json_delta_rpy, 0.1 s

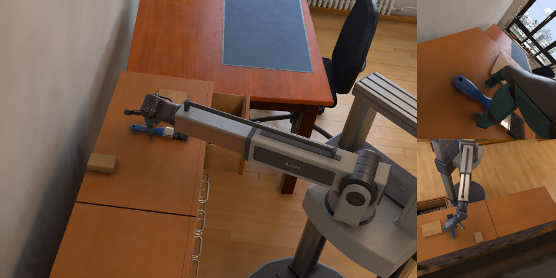R 293 -732 16, 1 0 -100, -70 -71 0, 69, tips 10 6 122, 21 89 123, 4 90 123, -8 29 71, -17 31 62. Camera 1129 422 1360, -50 -51 -70, -76 64 9

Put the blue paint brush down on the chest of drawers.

{"arm": {"position": {"x": 0.2, "y": -0.4, "z": 9.1}}}
